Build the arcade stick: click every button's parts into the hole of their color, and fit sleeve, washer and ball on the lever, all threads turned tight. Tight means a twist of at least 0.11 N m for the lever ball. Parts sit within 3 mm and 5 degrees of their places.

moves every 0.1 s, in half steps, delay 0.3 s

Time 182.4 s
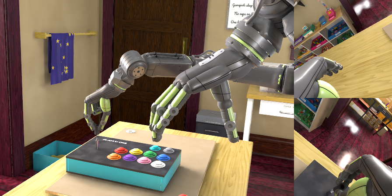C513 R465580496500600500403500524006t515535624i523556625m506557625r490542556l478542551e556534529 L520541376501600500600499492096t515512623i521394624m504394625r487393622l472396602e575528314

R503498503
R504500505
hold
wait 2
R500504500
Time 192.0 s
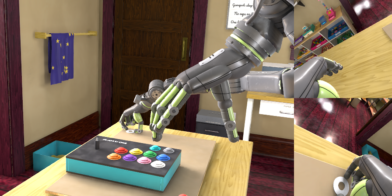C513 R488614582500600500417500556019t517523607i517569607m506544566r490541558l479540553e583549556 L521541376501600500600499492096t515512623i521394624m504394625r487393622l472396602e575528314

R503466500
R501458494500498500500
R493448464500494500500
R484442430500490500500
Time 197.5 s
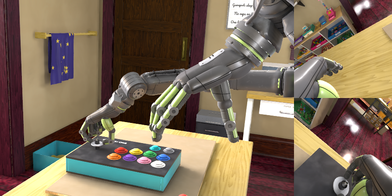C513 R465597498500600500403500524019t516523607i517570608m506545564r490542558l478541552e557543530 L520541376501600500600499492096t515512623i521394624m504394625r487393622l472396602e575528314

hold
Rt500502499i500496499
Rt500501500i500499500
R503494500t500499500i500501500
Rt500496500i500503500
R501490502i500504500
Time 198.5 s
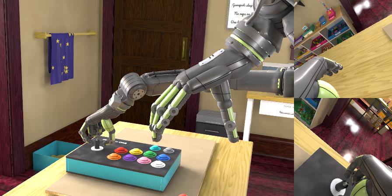C513 R465597498500600500403500524024t516520607i517572608m506545564r490542558l478541552e557543530 L520541376501600500600499492096t515512623i521394624m504394625r487393622l472396602e575528314

Rr500500502l501498503
R501498502m500500502r500500502l501499503
Rm500500501r500500502l500500501
Rt501498503i499503505
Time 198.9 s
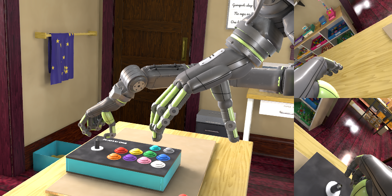C513 R465591498500600500403500524025t516519607i517575608m506543572r490541562l478540557e557540530 L521541376501600500600499492096t515512623i521394624m504394625r487393622l472396602e575528314

Rt502491512i498513514r500499501
Rt502480516i498523515r500499501
Rt499474511i500525508r500500501l500500501
Rt499479504i501514502r500500501
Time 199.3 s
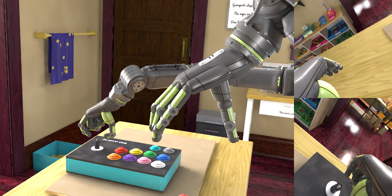C513 R465591498500600500403500524026t516519608i516576610m506543574r490540564l478539559e557540530 L520541376501600500600499492096t515512623i521394624m504394625r487393622l472396602e575528314

Rt499489500i501505499
Rt498496500i500501500r500500501l501500500
hold
hold
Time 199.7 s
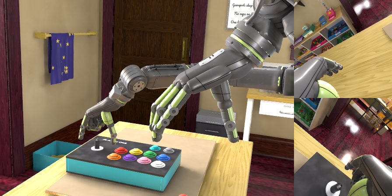C513 R465591498500600500403500524067t517492624i515605624m506543574r490540565l478539560e557540530 L520541376501600500600499492096t515512623i521394624m504394625r487393622l472396602e575528314

hold
R532476476500488500500t500508502i500487502
R563456451500476500500t500511502i500483502
R580458437501472502500t500514501i500486501
R585476430502472499500t500510500i500489500e516488526
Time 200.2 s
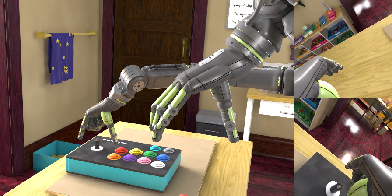C513 R465591498500600500403500524071t515488623i515606624m506543574r490540566l479539560e557540530 L520541376501600500600499492096t515512623i521394624m504394625r487393622l472396602e575528314

R586494429502472499500t500508499i500490499e514492520
R585504430500472500500t500509500i500492500e513498515
R585512430499472498500t500510500
R585516430500472497500t500503500i500496500m500500499r500500499l500500499
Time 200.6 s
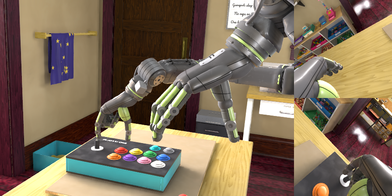C513 R480584485499600500400499506047t515503625i515587626m506543574r490540566l479539560e561537537 L521541376501600500600499492096t515512623i521394624m504394625r487393622l472396602e575528314

R585522430502470499500t500501500i500499500m500501500r500501500l500499500
R583526431500470500500t500498500l500499500
R582530432499472498500t500504500i500496500m500500499r500500499l500500499
R580534434499472498500t500504500i500501500m500499500r500499500l500501500e489512483
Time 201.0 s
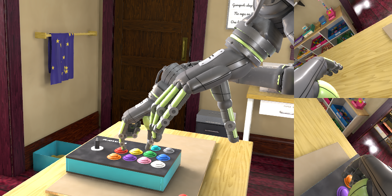C513 R497586470499600500401500486033t515513625i515578626m506543574r490540566l479539560e563538540 L520541376501600500600499492096t515512623i521394624m504394625r487393622l472396602e575528314

R579538435500472500500i500497499r500500499e485516476
R576538438500474500500i500502500m500500501r500500501
R565536447499478498500
R548530461499482498500
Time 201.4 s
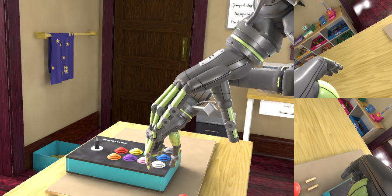C513 R515593455500600500406500465030t515514625i515576626m506544573r490540565l479539559e562542538 L520541376501600500600499492096t515512623i521394624m504394625r487393622l472396602e575528314

R527516480500490500500
R511504494500496500500
hold
hold
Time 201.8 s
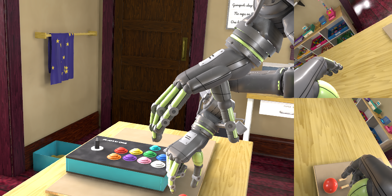C513 R528600443500600500414500450030t515515625i515578626m506543574r490540566l479539560e559547533 L520541376501600500600499492096t515512623i521394624m504394625r487393622l472396602e575528314

hold
hold
R500498503
hold
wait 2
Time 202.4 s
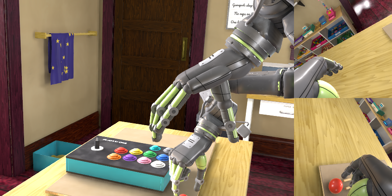C513 R529601442500600500414500448030t515515625i515578626m506543574r490540566l479539560e559547532 L520541376501600500600499492096t515512623i521394624m504394625r487393622l472396602e575528314

R494518499t500505500i500495500
R486536496
R490534498t500505500i500495500
R499518498t500505500i500495500
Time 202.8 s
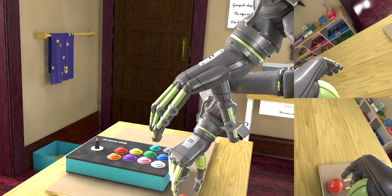C513 R529601442500600500414500448030t515516625i515578626m506543574r490540566l479539560e559547533 L520541376501600500600499492096t515512623i521394624m504394625r487393622l472396602e575528314

R503506500t500505500i500495500
Rt500505500i500494500
Rt500502500i500494500
R501494502t500505499i500495499r500500499
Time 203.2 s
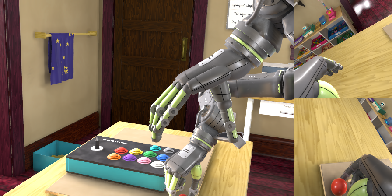C513 R527608442500600500415500448020t515522625i515571626m506543574r490540566l479539560e559551531 L520541376501600500600499492096t515512623i521394624m504394625r487393622l472396602e575528314

R501474502t500511497i501490497m500500497r500500497l500500498
R498452504t501517496i502486496l501500497e497468505
R478438523500506500500t501515496m500500497r500500497e503458516
R454438545500510500500t501516496i502485496m500500497r500500497l501501498e512456527
R439442558500512500500m500500497r500500497l501500498
